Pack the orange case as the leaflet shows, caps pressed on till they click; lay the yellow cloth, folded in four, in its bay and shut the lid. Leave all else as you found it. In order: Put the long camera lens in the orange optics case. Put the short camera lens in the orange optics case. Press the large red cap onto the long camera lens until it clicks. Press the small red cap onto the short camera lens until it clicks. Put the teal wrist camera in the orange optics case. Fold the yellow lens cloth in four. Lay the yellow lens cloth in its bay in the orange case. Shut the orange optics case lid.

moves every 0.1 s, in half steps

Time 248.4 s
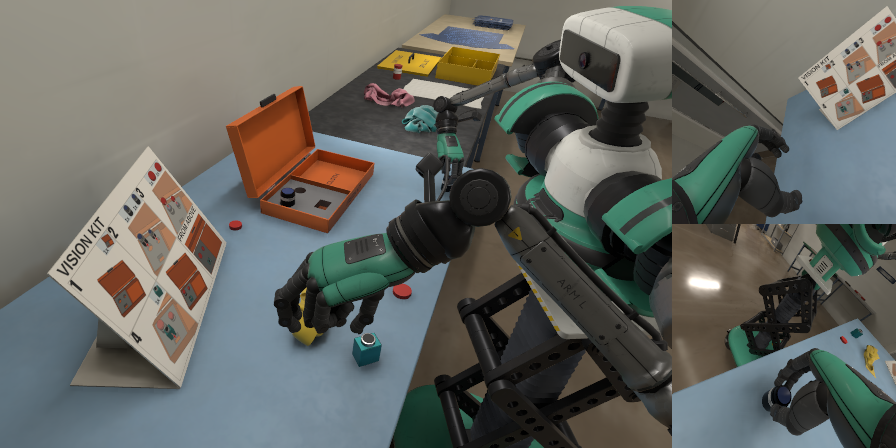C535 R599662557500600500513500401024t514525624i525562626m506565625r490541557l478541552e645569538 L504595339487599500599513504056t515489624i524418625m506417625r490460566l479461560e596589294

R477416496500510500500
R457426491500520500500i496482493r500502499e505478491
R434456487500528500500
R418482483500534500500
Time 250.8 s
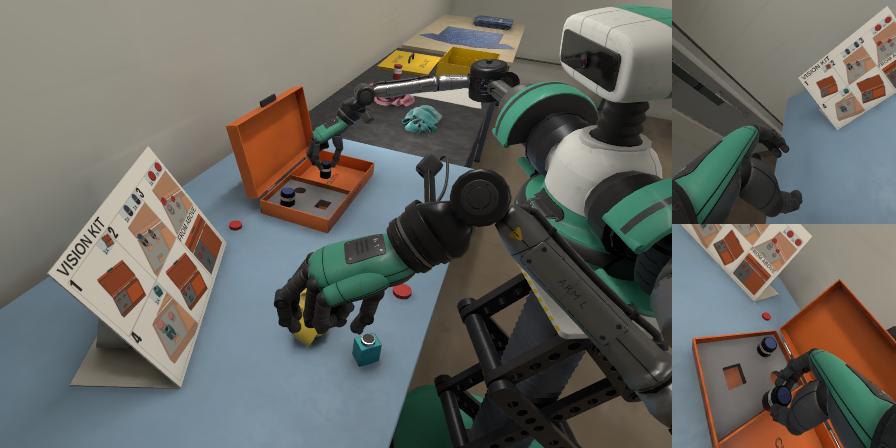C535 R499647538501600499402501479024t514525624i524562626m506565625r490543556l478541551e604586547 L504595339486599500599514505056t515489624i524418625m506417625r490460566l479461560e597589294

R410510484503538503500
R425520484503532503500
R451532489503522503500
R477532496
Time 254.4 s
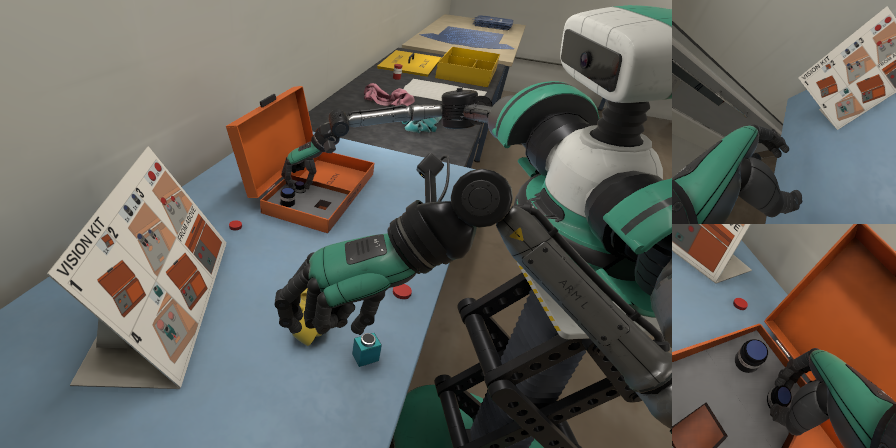C535 R483665537500600500400500504024t514525624i524562626m506565625r490543556l478541551e590603541 L505595339486599500599514505056t515489624i524418625m506417625r490460566l479461560e597589294

R499502499t502518495i498491497m500492497
Rt500501500i500500501m500499500
Rt500499500i500501500m500501500
Rt500499500i500502500m500502500
Rt500499500i500502500m500502500
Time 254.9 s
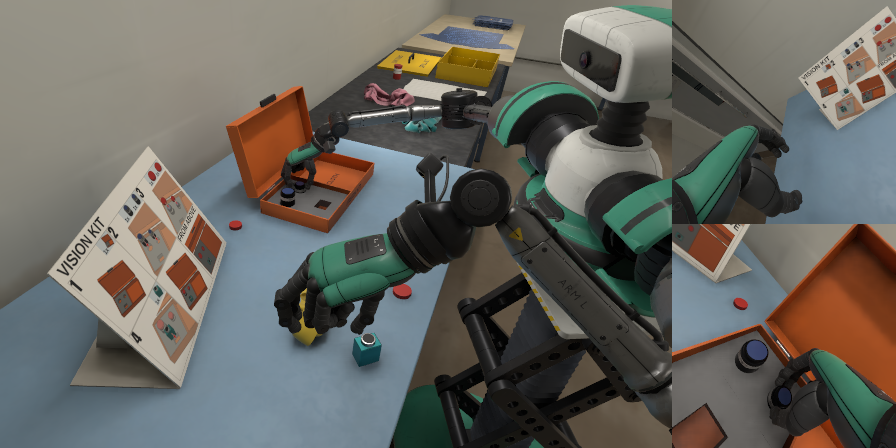C535 R482665537500600500400500504029t514522624i524564626m506567625r490543556l478541551e590603541 L505595339486599500599514505056t515489624i524418625m506417625r490460566l479461560e597589294

Rt501498500i500503500m500503500
Rt501494500i500510500m500508500r500498504l500499502
Rt501489499i500515499m500513500r500499503l501497503
Rt501490500i500516499m500513500r500498507l500498505
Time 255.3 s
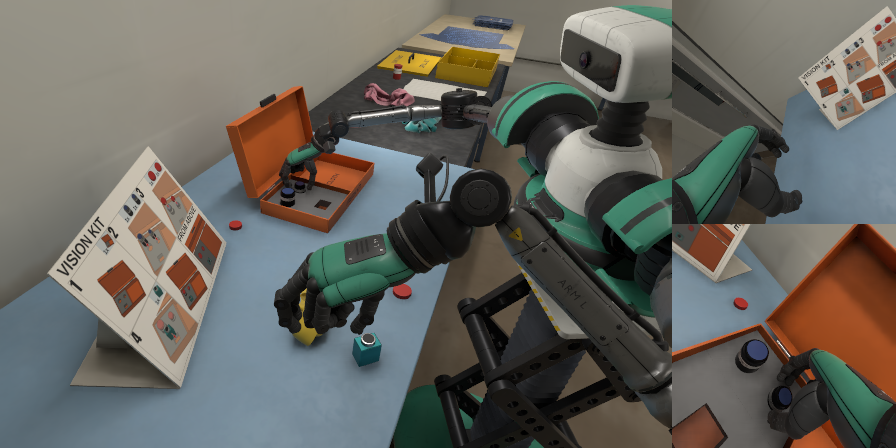C535 R482665537500600500400500504047t515514624i524576626m506577625r490542559l479539554e589603541 L504595339486599500599514505056t515489624i524418625m506417625r490460566l479461560e597589294

Rt500494500r500500504
Rr500499503l500500503
Rr500500502
Rr500500502l501500502
Rr500500502
R501484501r500500502l501500502
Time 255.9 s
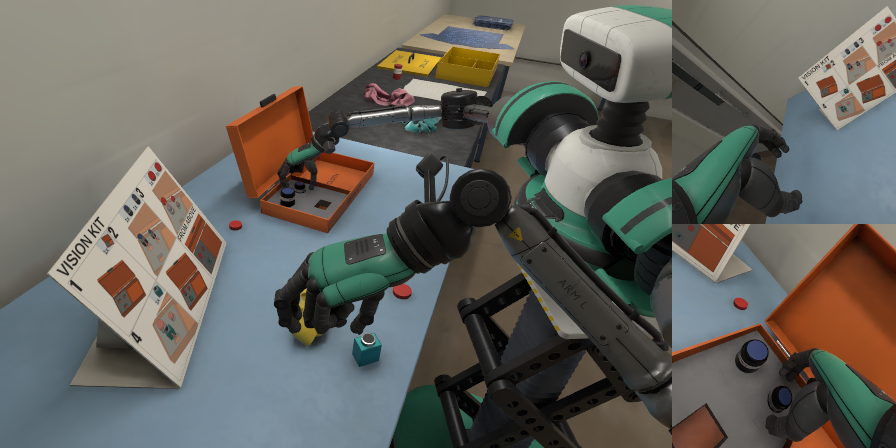C535 R482665537500600500400500504058t515510624i524583625m506583625r490541564l479539558e589603541 L504595339486599500599514505056t515489624i524418625m506417625r490460566l479461560e597589294

R501458501
R508438491500494500500r500500502l500500501
R520430472500484500500
R533442454500476500500
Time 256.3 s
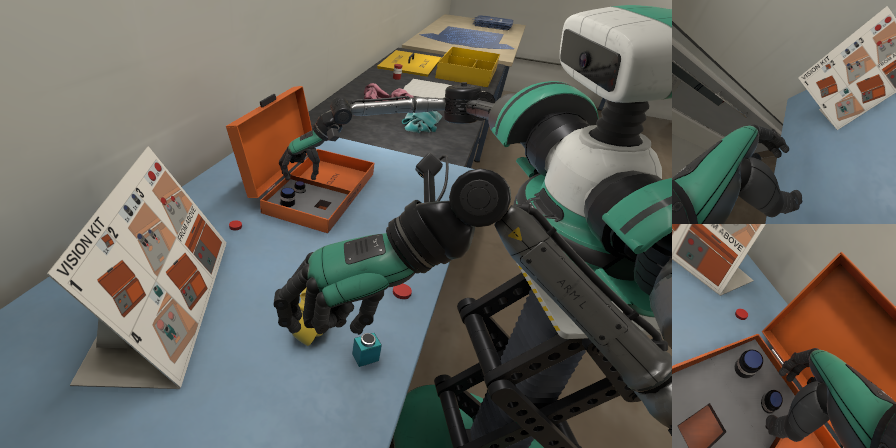C535 R484654534500600501400500498058t515510624i524583625m506583625r490541566l479539560e592599543 L504595339487599500599513504056t515489624i524418625m506417625r490460566l479461560e597589294

R542472441499468499500
R547496435499464499500
R546502434499462499500
R547504432499462499500
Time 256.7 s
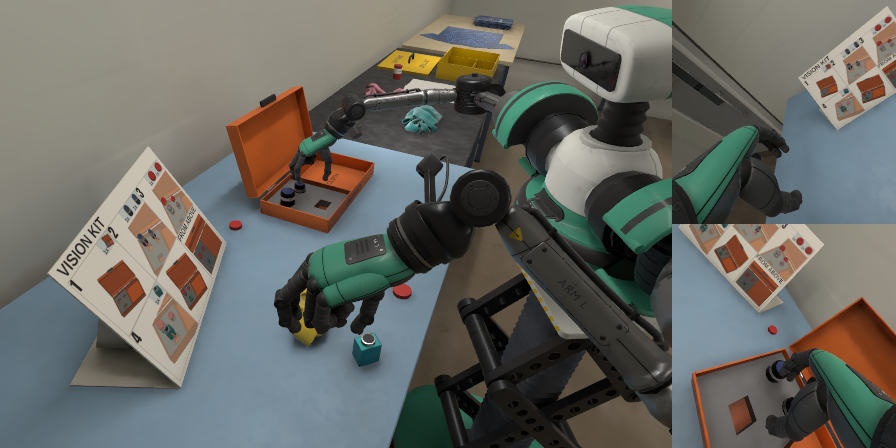C535 R493650521500600501404500474058t515510624i524583625m506583625r490541566l479539560e598593545 L505595339487599500599513504056t515489624i524418625m506417625r490460566l479461560e597589294

R547504432499462499500
R547504432499462499500
R547502432499462499500
R547502432499462499500
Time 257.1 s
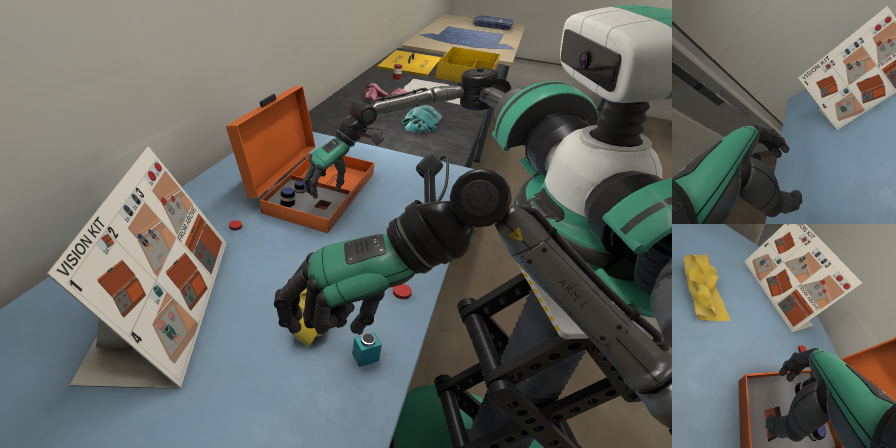C535 R503651506500600501415500448058t515510624i524583625m506583625r490541566l479539560e601590546 L505595339487599500599513505056t515489624i524418625m506417625r490460566l479461560e597589294

R547504432499464499500
R547504432499464499500
R546502434499462499500
R546502434500462500500
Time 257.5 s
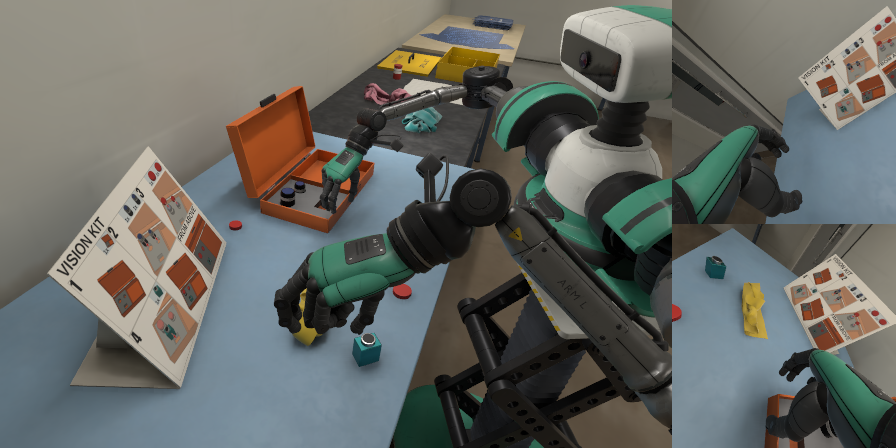C535 R513652492500600501432500427058t515510624i524583625m506583625r490541566l479539560e602589546 L505595339487599500599513505056t515489624i524418625m506417625r490460566l479461560e597589294

R546502434500464500500
R546502434499464499500
R546502434499462499500
R546502434500462500500
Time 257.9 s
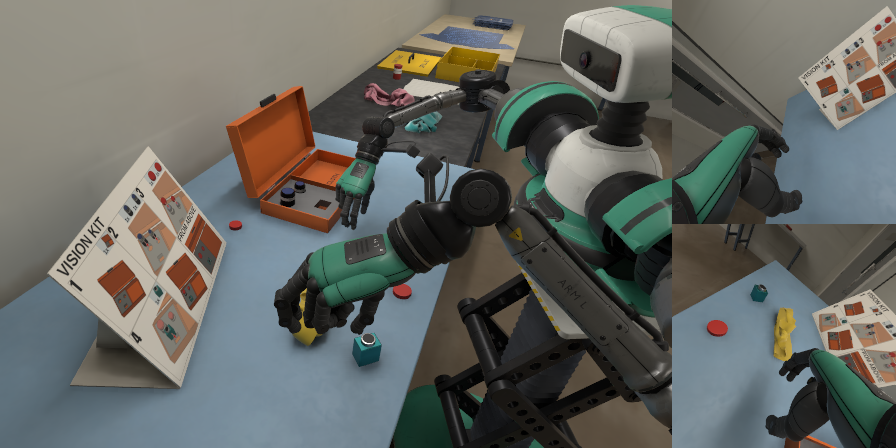C535 R523652477500600501455500411058t515510624i524583625m506583625r490541566l479539560e600592546 L505595339486599500599514505056t515489624i524418625m506417625r490460566l479461560e597589294

R546500434500464500500
R546500434499464499500
R546502434499464499500
R546502434500464500500e466534483
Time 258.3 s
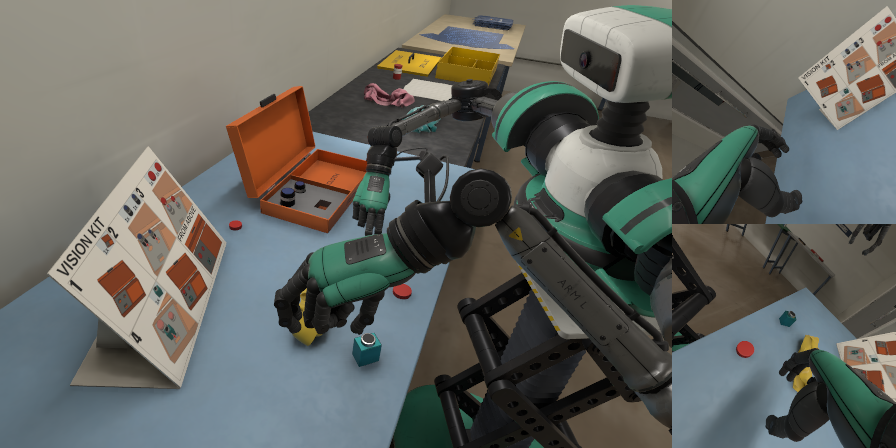C535 R533653463500600500480500402058t515510624i524583625m506583625r490541566l479539560e595599544 L505595339486599500599514505056t515489624i524418625m506417625r490460566l479461560e597589294

R544500432500464500500e462532482
R544502432500462500500e459538477
R546506434500462500500
R545516435500464500500
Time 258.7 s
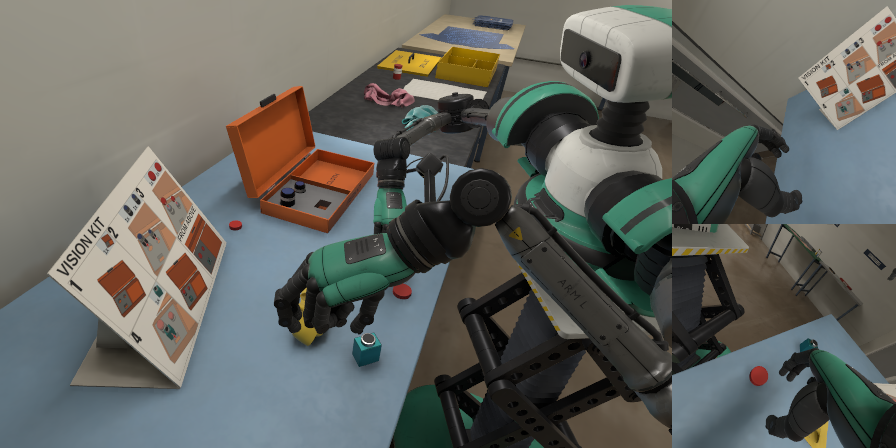C535 R543654448500600501508501400058t515510624i524583625m506583625r490541566l479539560e587607539 L504595339486599500599514504056t515489624i524418625m506417625r490460566l479461560e597589294

R545532435499466499500
R534544450499472499500
R518548471500484500500
R508538488
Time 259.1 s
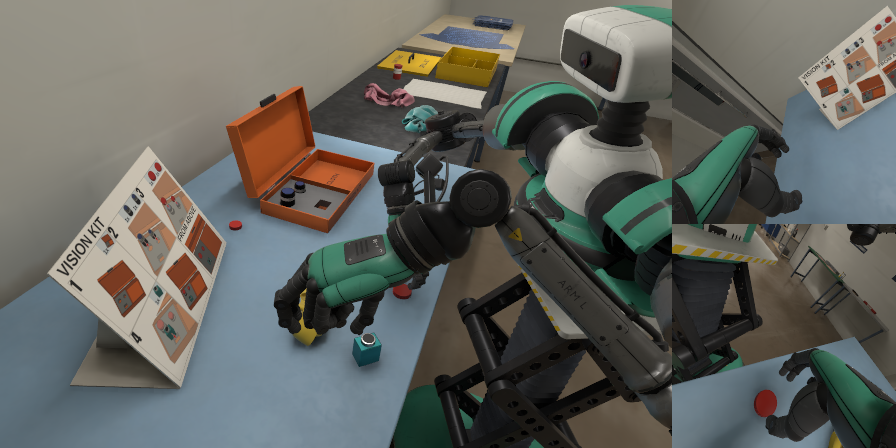C535 R550663438500600501528501404058t515510624i524583625m506583625r490541566l479539560e581616532 L504595339487599500599513505056t515489624i524418625m506417625r490460566l479461560e597589294

R503518497
R501504501
hold
hold
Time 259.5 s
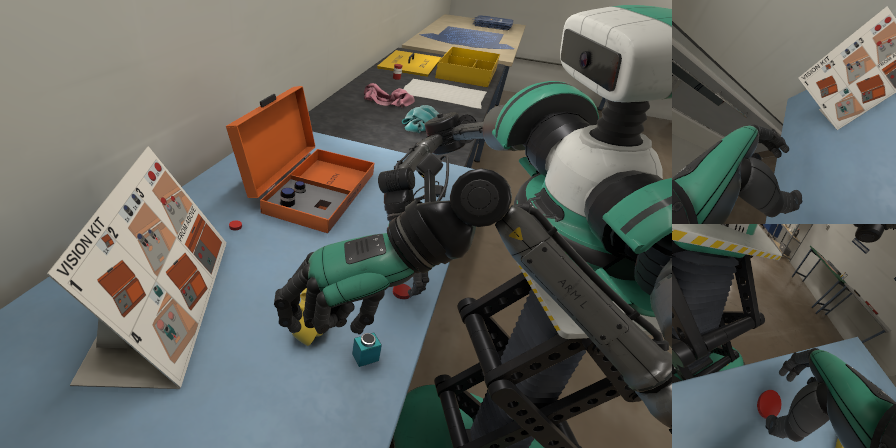C535 R550665437500600501528501404058t515510624i524583625m506583625r490541566l479539560e581617531 L505595339486599500599514504056t515489624i524418625m506417625r490460566l479461560e597589294

hold
hold
R499504501
R497508503
R496510504
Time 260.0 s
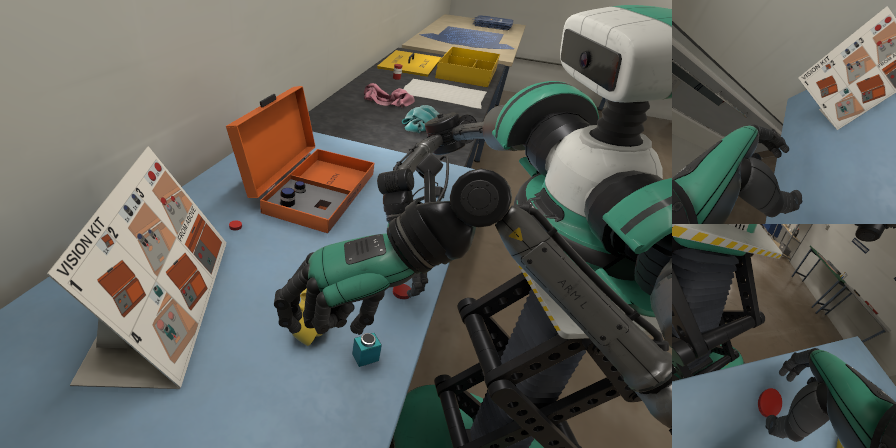C535 R550666438500600501528501404058t515510624i524583625m506583625r490541566l479539560e581617531 L505595339486599500599514505056t515489624i524418625m506417625r490460566l479461560e597589294

R497510506
R497510506
R497510503497498500500
R497510503
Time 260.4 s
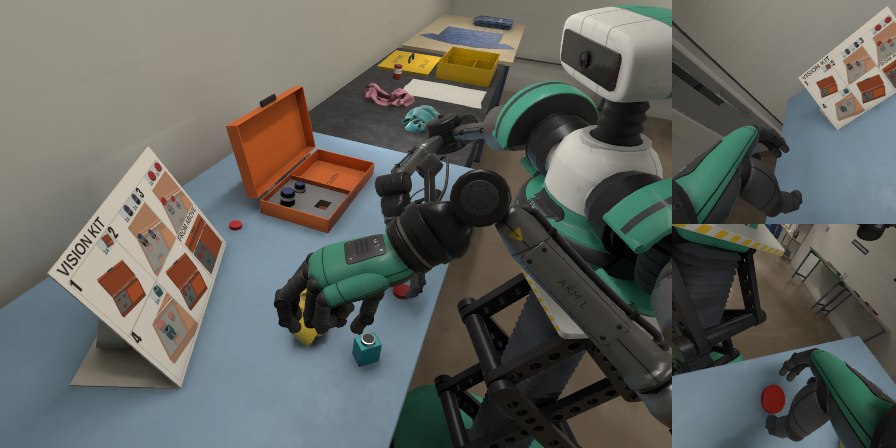C535 R549669439500600500529500404058t515510624i524583625m506583625r490541566l479539560e582617532 L505595339486599500599514505056t515489624i524418625m506417625r490460566l479461560e597589294

R496508504500500500500
R499508504
R499510501
R500512500
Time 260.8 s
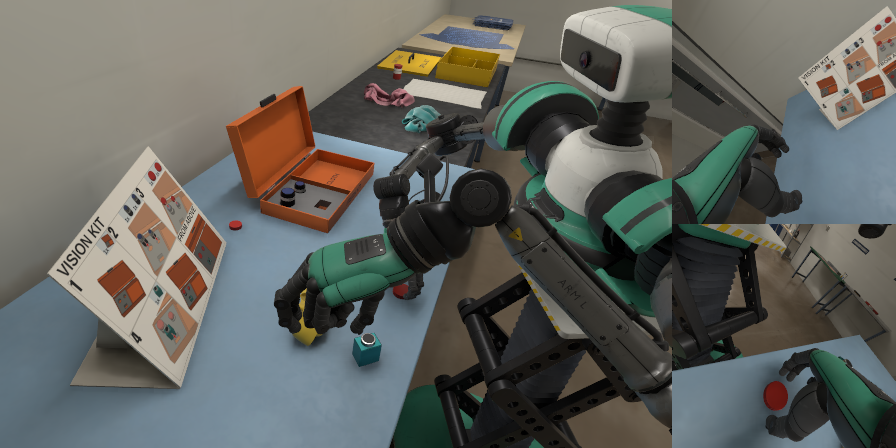C535 R548671440500600500529500404058t515510624i524583625m506583625r490541566l479539560e582618532 L504595339486599500599514505056t515489624i524418625m506417625r490460566l479461560e597589294

R500512500
R500510500
R500510500
R500510500
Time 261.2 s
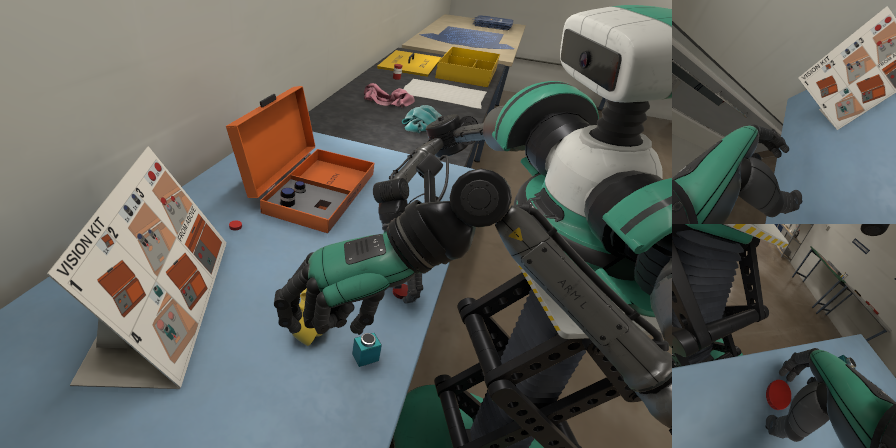C535 R549673439500600500529500404058t515510624i524583625m506583625r490541566l479539560e583619531 L504595339486599500599514505056t515489624i524418625m506417625r490460566l479461560e597589294

R500510500
R500508500
R500500500
hold
hold
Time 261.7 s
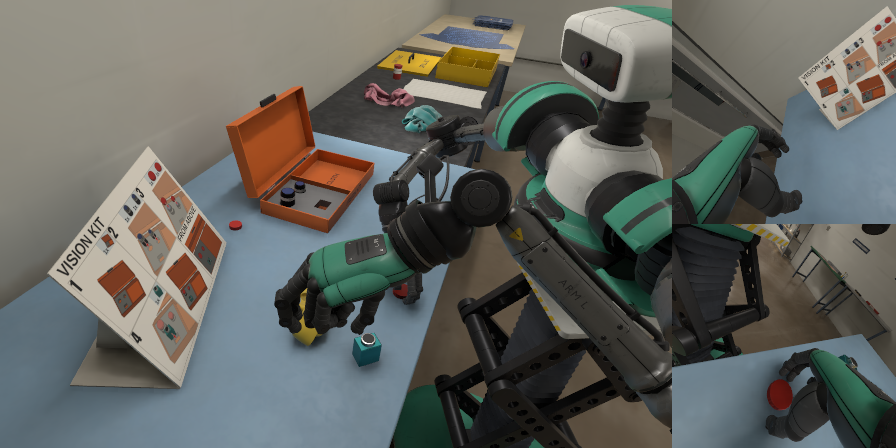C535 R549674439500600500529500404058t515510624i524583625m506583625r490541566l479539560e583619531 L505595339486599500599514504056t515489624i524418625m506417625r490460566l479461560e597589294

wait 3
Rt500501500i500498500m500499500
Rt500505500i500494500m500495500
hold
Rt500505500i500495500m500495500
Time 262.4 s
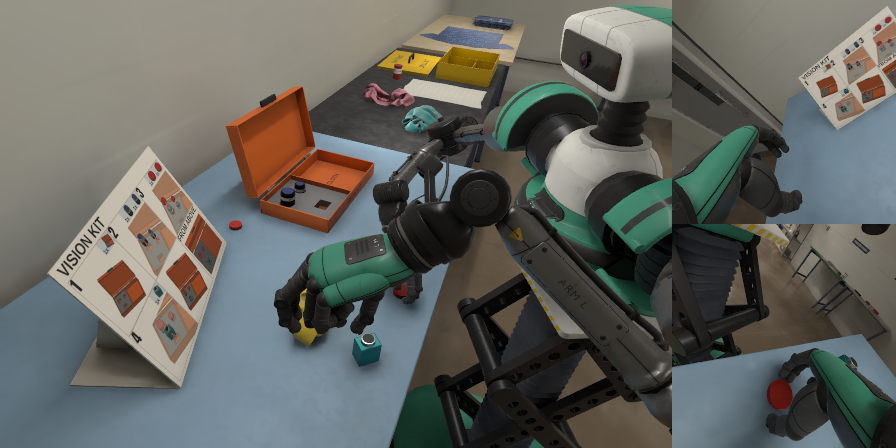C535 R549674439500600500529500404051t515513624i524579625m506579625r490541566l479539560e583619531 L505595339486599500599514505056t515489624i524418625m506417625r490460566l479461560e597589294

Rt500505500i500495500m500495500
Rm500495500
Rt500504500i500496500m500495500
R500500500t500504500i500496500m500495500
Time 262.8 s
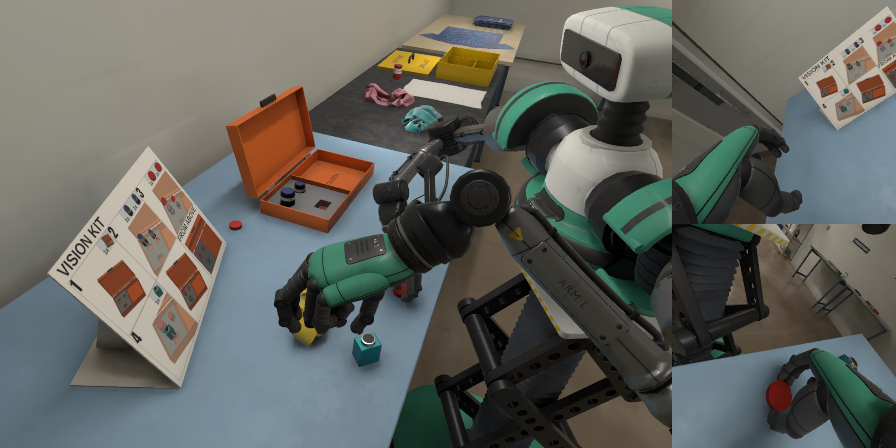C535 R548674439500600500529500404042t515516624i524574625m506574625r490541566l479539560e583619531 L505595339486599500599514505056t515489624i524418625m506417625r490460566l479461560e597589294

Rt500505500i500496500m500495500
Ri500496500m500495500
Rt501500500i500496500m500501500
Rt501505499i499499500m500498499r500500499
Rt501511498i499497499m500496498r500500497l500500498
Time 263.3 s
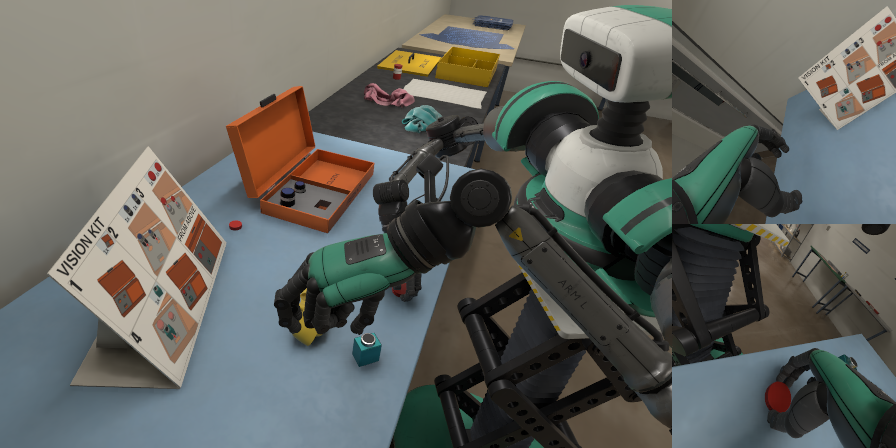C535 R548674439500600500529500404039t515517625i524570625m506571626r490541566l479539560e583619531 L505595339486599500599514505056t515489624i524418625m506417625r490460566l479461560e597589294

Rt501517497i499495499m500493498l501500497
Rr500500497
Ri499493499m500492498r500500497l501501497
hold
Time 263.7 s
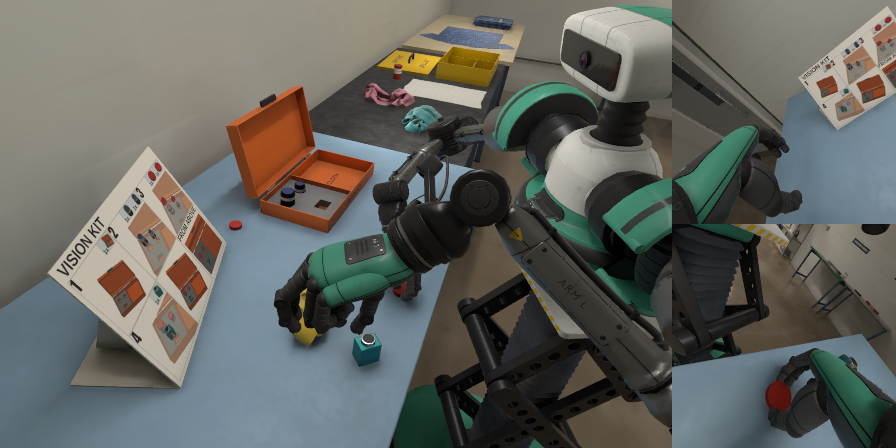C535 R548674439500600500529500404036t515519624i524571625m506571625r490541563l479539557e583619531 L504595339486599500599514505056t515489624i524418625m506417625r490460566l479461560e597589294

Rr500500497l500500498
Rr500500497l500500498
hold
Rr500501497l500501498
hold
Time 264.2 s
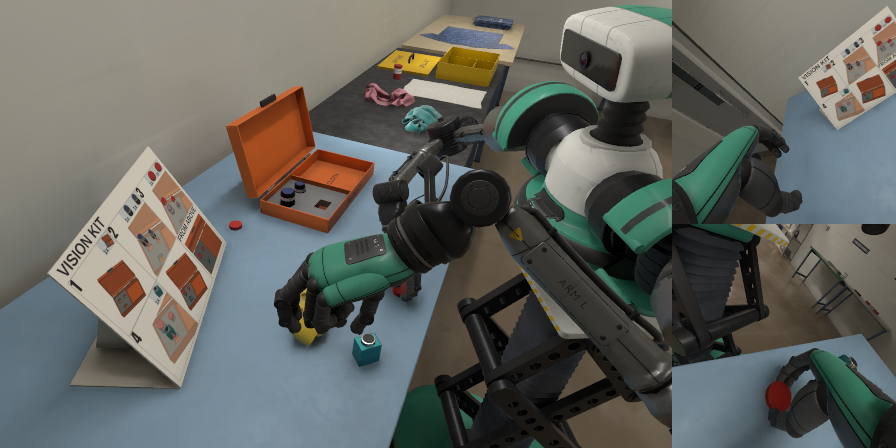C535 R548674439500600500529500404036t515519624i524570625m506570625r490541558l479540553e583619531 L505595339486599500599514505056t515489624i524418625m506417625r490460566l479461560e597589294

R501502501
Rr499501498l500501498
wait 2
R500474503
R496448507500504500500
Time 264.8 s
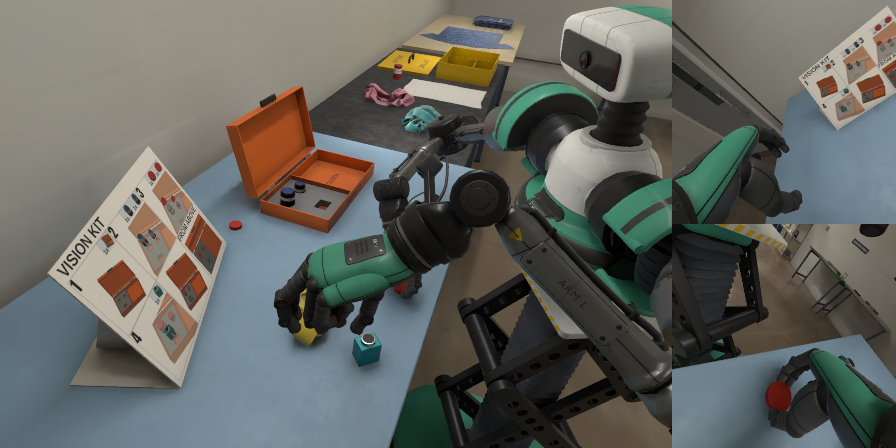C535 R549672440500600500528500404036t515519624i524570625m506570625r490542556l478541551e583618532 L504595339487599500599513505056t515489624i524418625m506417625r490460566l479461560e597589294

R479438524500514500500
R463446545500526500500
R451462558499534499500
R447476562499538499500
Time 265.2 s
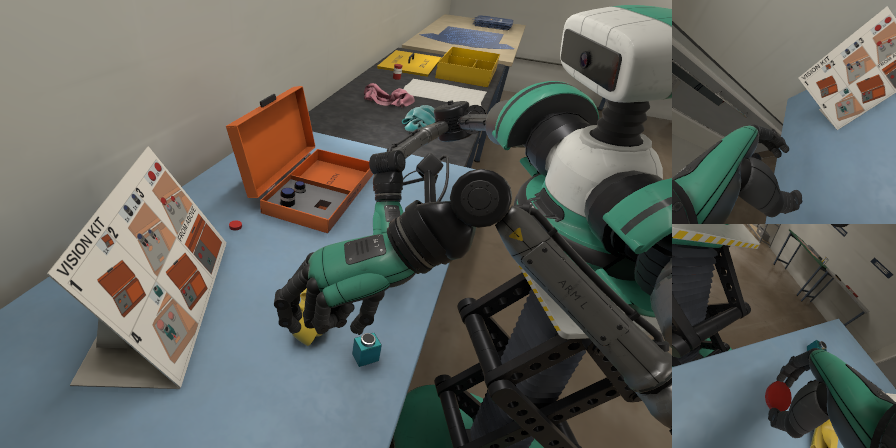C535 R540660450500600499508499400036t515519624i524570625m506570625r490542556l478541551e586610537 L505595339486599500599514504056t515489624i524418625m506417625r490460566l479461560e597589294

R444484563501538499500
R445484561501538499500
R444484563500538500500
R446484564500538500500
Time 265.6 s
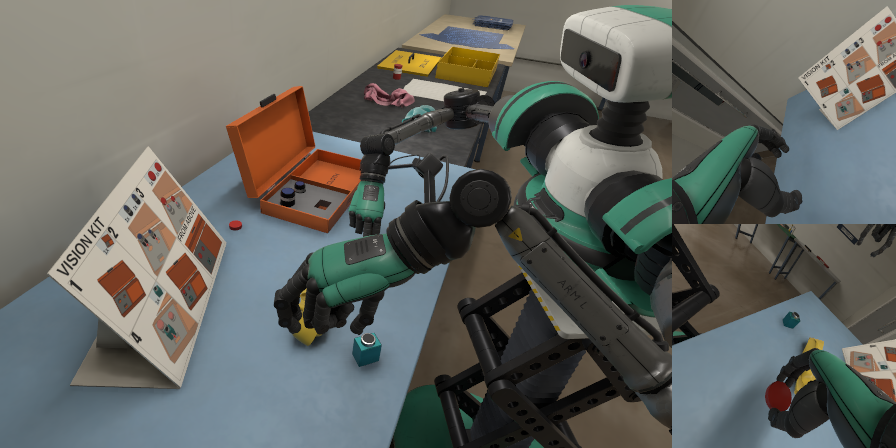C535 R528656463500600499480499402036t515519624i524570625m506570625r490542556l478541551e592603542 L504595339486599500599513505056t515489624i524418625m506417625r490460566l479461560e597589294

R447484562500538500500
R445484561501538501500
R444484563501538501500
R444484563501538501500
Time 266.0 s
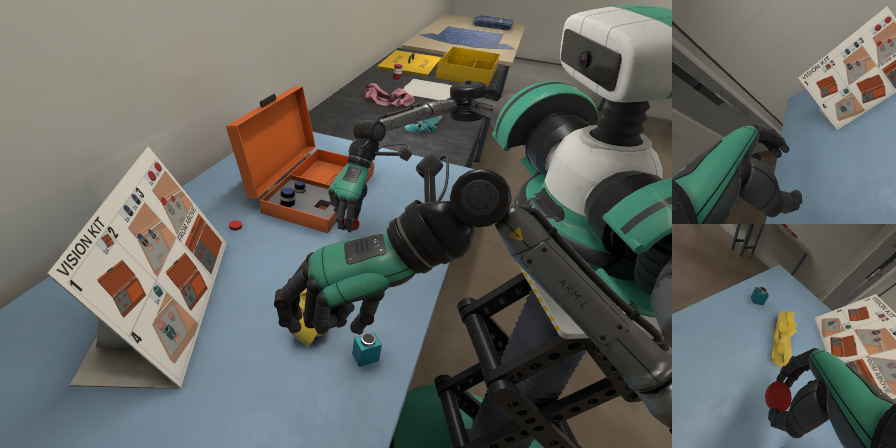C535 R516653477500600500453500412036t515519624i524570625m506570625r490542556l478541551e595598544 L505595339486599500599514505056t515489624i524418625m506417625r490460566l479461560e597589294

R444484563500538500500
R445484561500538500500t500514498r500501500
R446484564501538501500
R446482564501538501500
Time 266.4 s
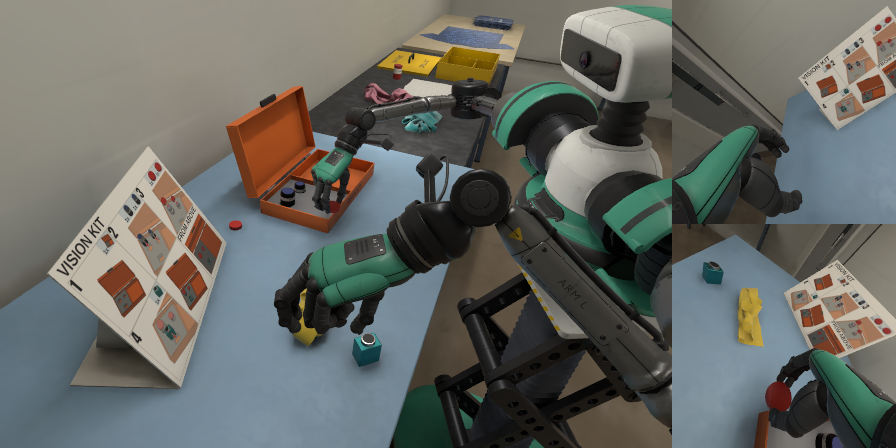C535 R504650491500600499430500429036t514519624i524570625m506570625r490543556l478541551e595597544 L504595339486599500599514505056t515489624i524418625m506417625r490460566l479461560e597589294

R444482563501538501500
R445484561501538501500
R445484561500538500500
R444482563500538500500
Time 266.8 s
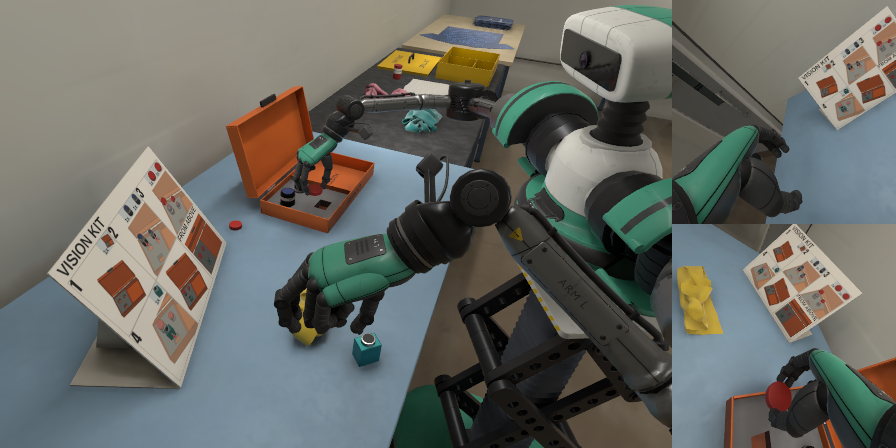C535 R493646504500600499413500451036t514519624i524570625m506570625r490543556l478541551e593598543 L505595339486599500599514505056t515489624i524418625m506417625r490460566l479461560e597589294

R444484563501538501500e475506491
R444484563503538500500e472506489
R445490561501538501500
R447498560501536501500
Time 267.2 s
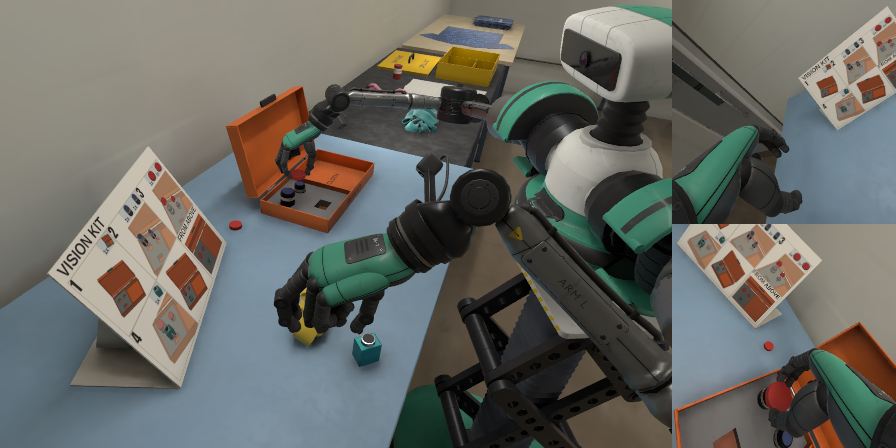C535 R481643518500600499403500477036t514519624i524570625m506570625r490543556l478541551e587600541 L504595339486599500599514504056t515489624i524418625m506417625r490460566l479461560e597589294

R460514545501528501500
R475524526501518501500
R489522512
hold
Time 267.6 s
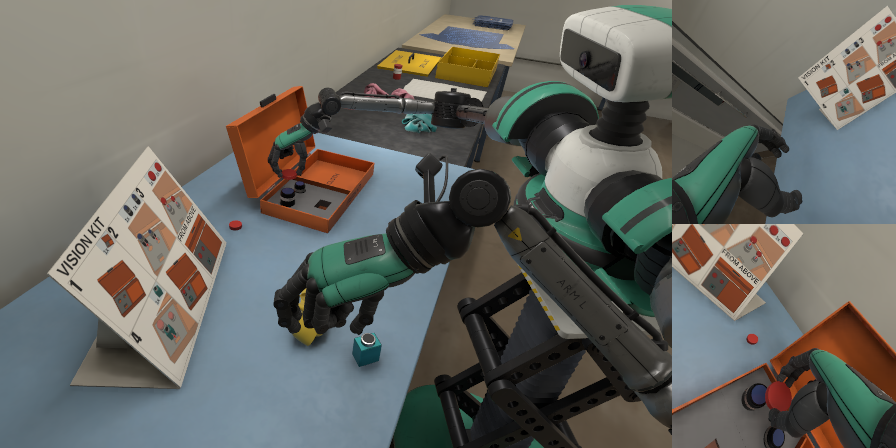C535 R476647523500600499401500489036t514519624i524570625m506570625r490543556l478541551e583603538 L504595339487599500599513504056t515489624i524418625m506417625r490460566l479461560e597589294

hold
hold
hold
hold
R498520490
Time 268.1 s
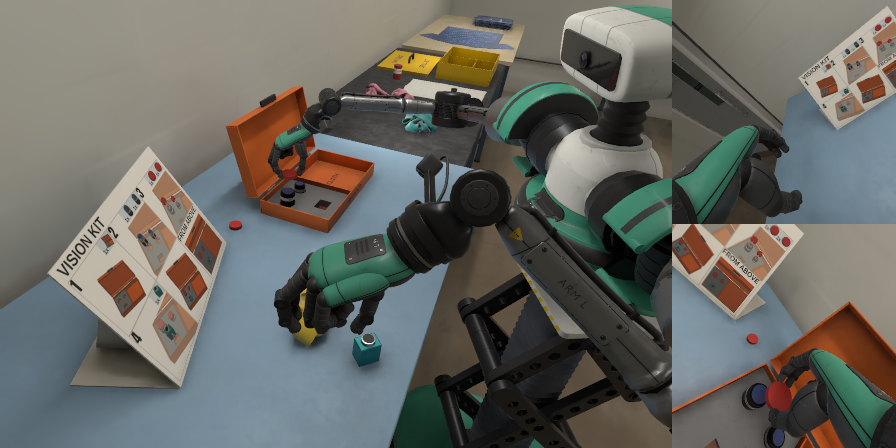C535 R476647523500600500401500488036t514519624i524570625m506570625r490543556l478541551e583603538 L504595339486599500599514505056t515489624i524418625m506417625r490460566l479461560e597589294

R497540479
R496542478
R498530485
R500516492
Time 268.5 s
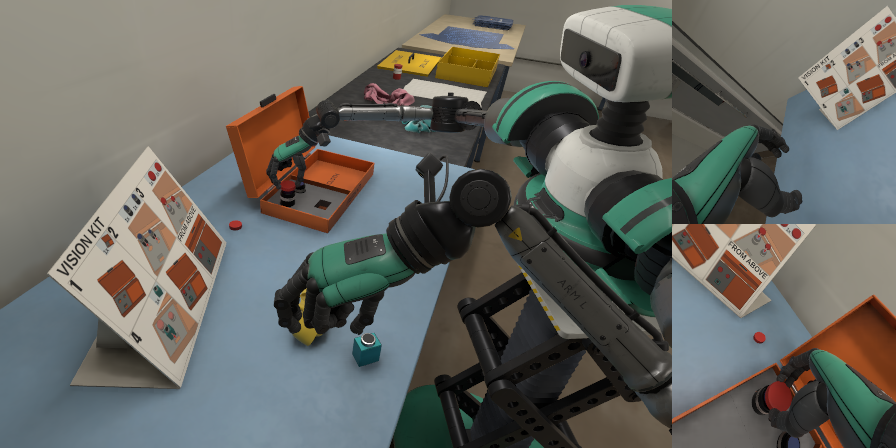C535 R475655519500600500401500488036t514519624i524570625m506570625r490543556l478541551e582606537 L504595339487599500599513505056t515489624i524418625m506417625r490460566l479461560e597589294

R500504497
hold
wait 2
R500500500t502518497i500491498m499491498
R500504500t503528492i499487496m499487495
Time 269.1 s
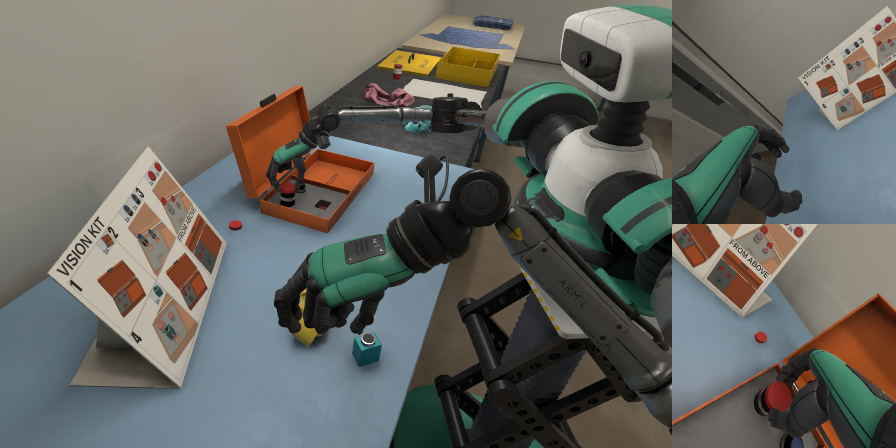C535 R475656519500600500401500488036t514519624i524570625m506570625r490543556l478541551e582606537 L504595339487599500599513504056t515489624i524418625m506417625r490460566l479461560e597589294

R501508501t503531491i498485496m499485495
R501512501t503533490i498483495m500483494
R500512500
R501512499
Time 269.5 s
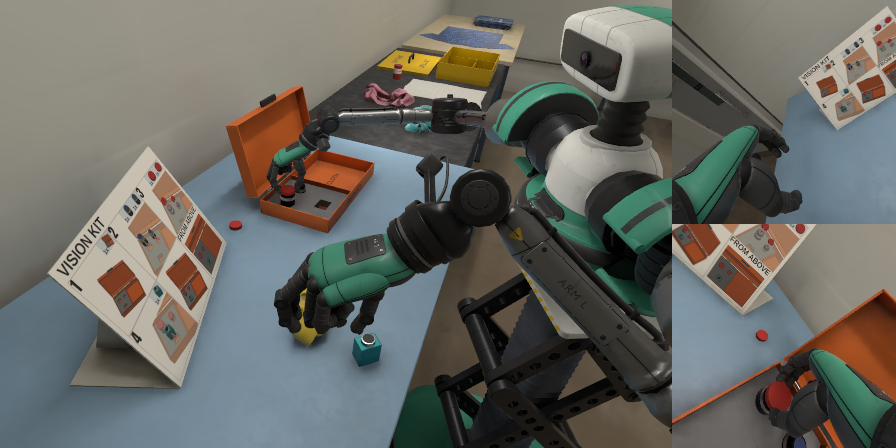C535 R475658519500600500401500488035t514520624i525569625m506570625r490543556l478541551e582606537 L505595339486599500599514505056t515489624i524418625m506417625r490460566l479461560e597589294

R500510500
R501512501
R501516501
R501520501
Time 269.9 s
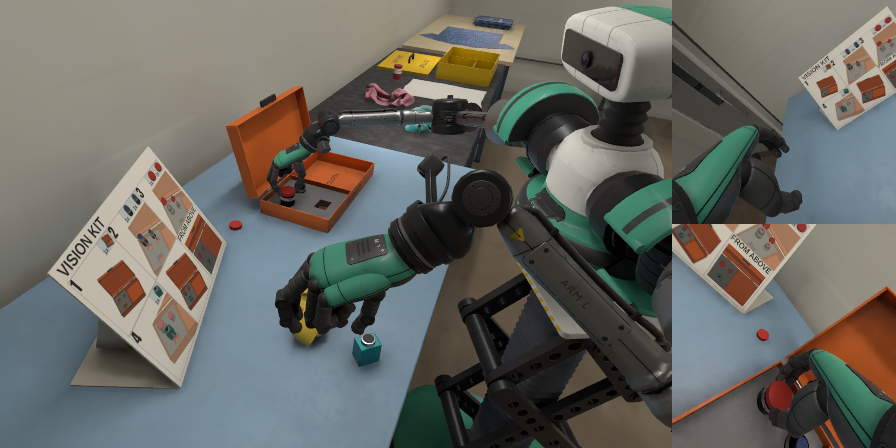C535 R475659519499600500401499488034t514520624i525569625m506570625r490543556l478541551e582607536 L505595339486599500599514505056t515489624i524418625m506417625r490460566l479461560e597589294

R501520501
hold
Rt505533490
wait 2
R499502501500500500500
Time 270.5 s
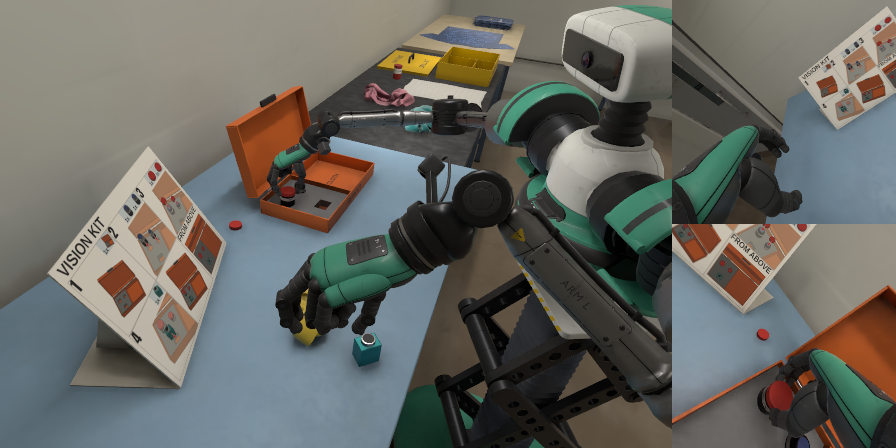C535 R475659519499600500401499488034t514520624i525568625m506569625r490543556l478541551e582607536 L505595339486599500599514505056t515489624i524418625m506417625r490460566l479461560e597589294

hold
hold
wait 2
R500500500
hold
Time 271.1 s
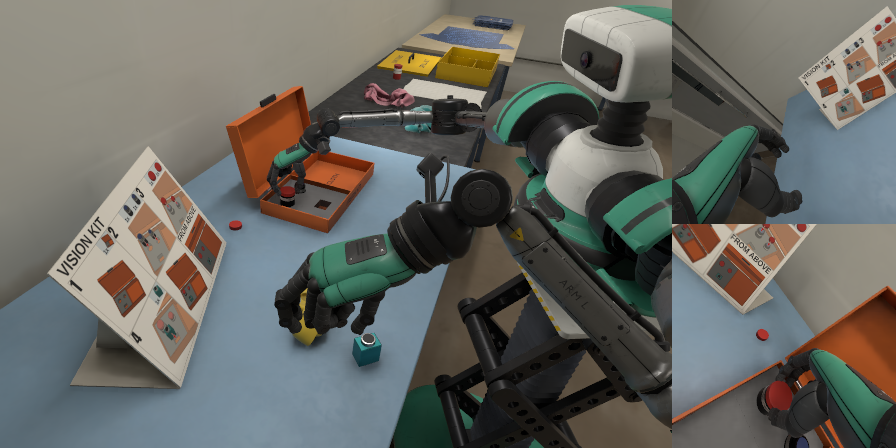C535 R475659519499600500401499488034t515520624i525568625m506569625r490543556l478541551e582607537 L505595339486599500599514505056t515489624i524418625m506417625r490460566l479461560e597589294

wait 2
Rt504529492i497487496m500487496
Rt502512498i498494499m500494499
Rt500499500i500501500m499500500
Rt500499500m500501500
Rt500499500i501502500m500502500
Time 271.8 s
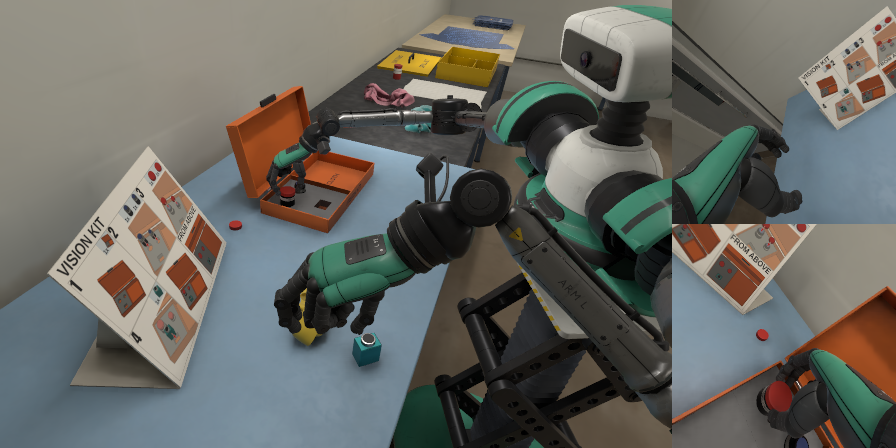C535 R475659519499600500401499488038t515517625i525570625m506571626r490543556l478541551e583607537 L505595339486599500599514505056t515489624i524418625m506417625r490460566l479461560e597589294

Rt500499500i500502500m500502500
Rt500496500i500504500m500505500
Rt500492499i499510500m500510499r500498503l501498502
Rt500495499r500498506l500498505
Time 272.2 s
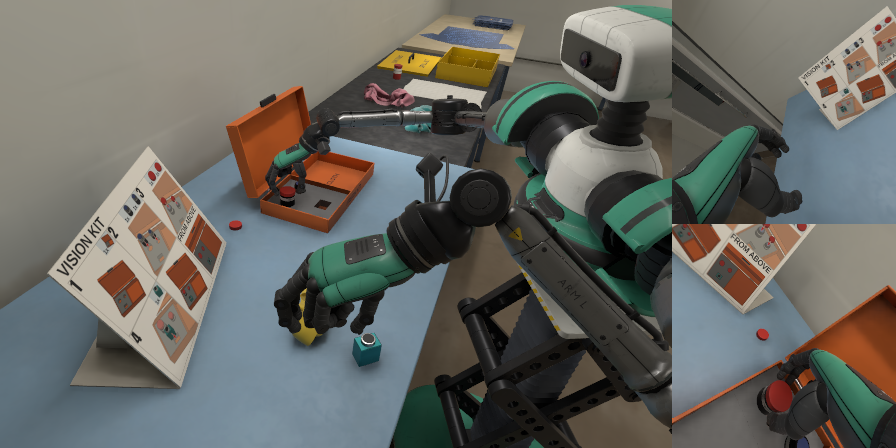C535 R475659519499600500401499488051t515512624i525577625m506578625r490542557l479540552e583607537 L504595339486599500599513505056t515489624i524418625m506417625r490460566l479461560e597589294

Rt500498500i499506500r500499505l500499504
Ri499502500m500502500r500500503l500499503
Rr500500502l501500502
R500498500r500500502
R500486500r500500502l501500502
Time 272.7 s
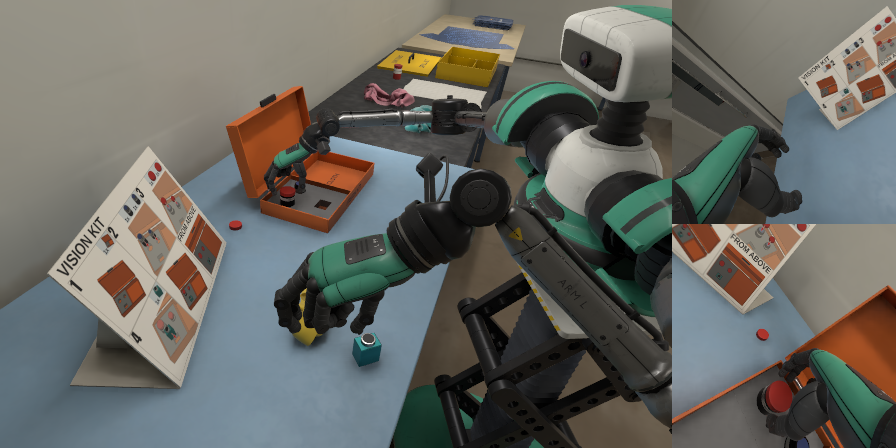C535 R475659519499600500401499488055t515512625i524581625m506582625r490541562l479539556e583607537 L504595339486599500599514505056t515489624i524418625m506417625r490460566l479461560e597589294

R500470497500502497500r500500502l500500502
R493458475500506497500r500500502
R483456447500510500500r500500502l500500502
R470470425500514500500
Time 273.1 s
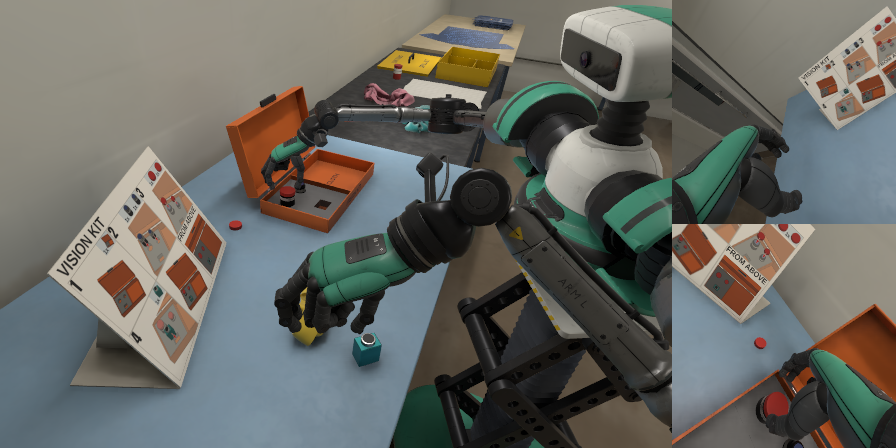C535 R474652514500600500400500493055t515512625i524581625m506582625r490541565l478539559e580606535 L505595339486599500599514505056t515489624i524418625m506417625r490460566l479461560e597589294

R464490411500516500500r500499501
R455506412501518499500
R447514418500520500500
R433524443500522500500
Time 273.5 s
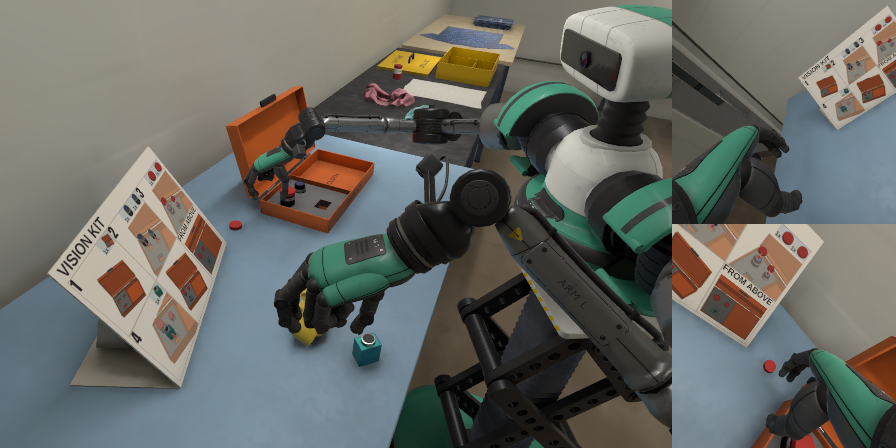C535 R464652495501600499400501506055t515512625i524581625m506582625r490540566l479539560e567611524 L504595339487599500599513505056t515489624i524418625m506417625r490460566l479461560e597589294

R421534475501522501500
R418546499501518501500
R420554514501516501500
R446556516501512501500
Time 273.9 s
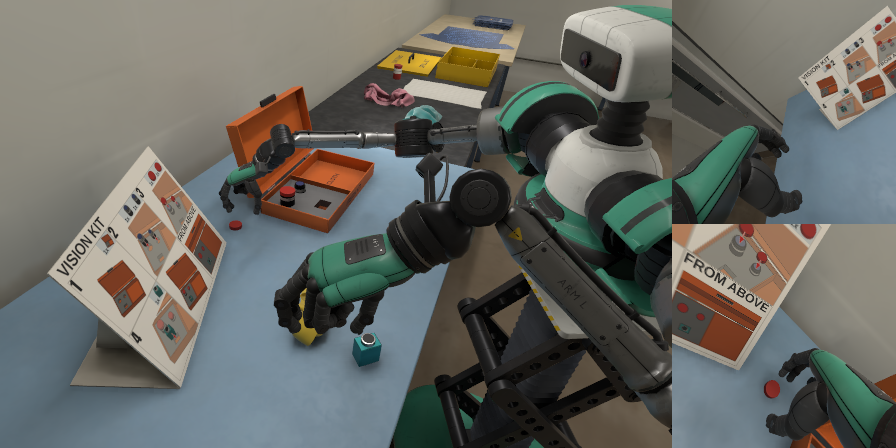C535 R447662493502600499402502520055t515512625i524581625m506582625r490540566l479539560e554612506 L504595339486599500599514505056t515489624i524418625m506417625r490460566l479461560e597589294

R476550508
R495534506
hold
hold
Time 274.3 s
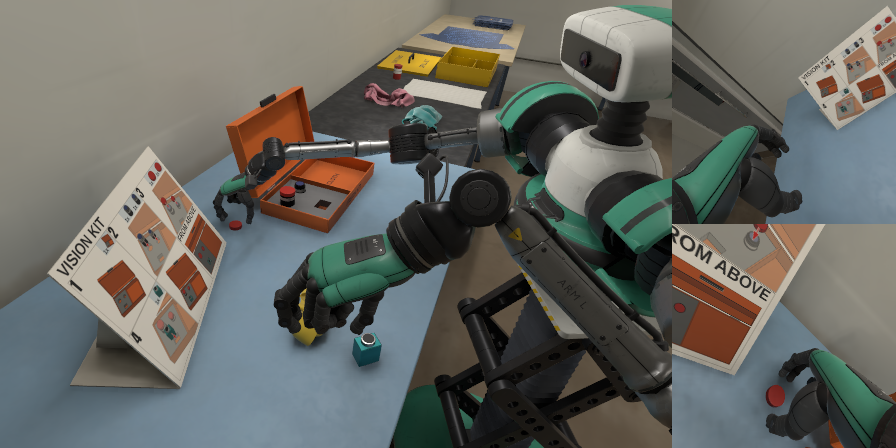C535 R444669494501600500403501522055t515512625i524581625m506582625r490540566l479539560e551613501 L504595339486599500599514504056t515489624i524418625m506417625r490460566l479461560e597589294

hold
R499502501
R497504503
R497506503
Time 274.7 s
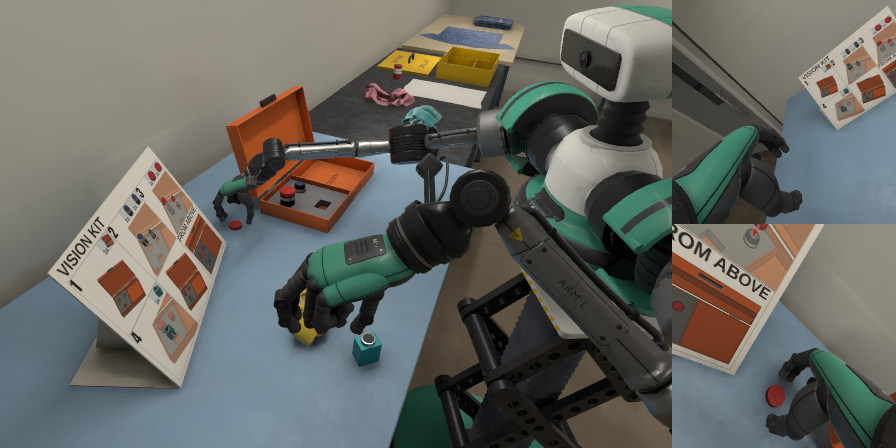C535 R444669495501600500403501522055t515512625i524581625m506582625r490540566l479539560e551613500 L504595339487599500599513505056t515489624i524418625m506417625r490460566l479461560e597589294

R496508504
R496508504
R496508507
R497508506
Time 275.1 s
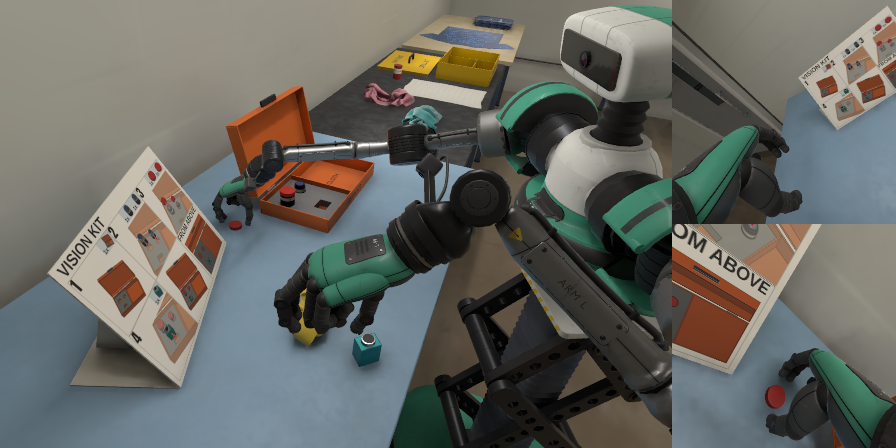C535 R443671496501600500403501522055t515512625i524581625m506582625r490540566l479539560e551613499 L504595339487599500599513505056t515489624i524418625m506417625r490460566l479461560e597589294

R497508503500500503500
R499510501
R501512501500500500500
R500512500
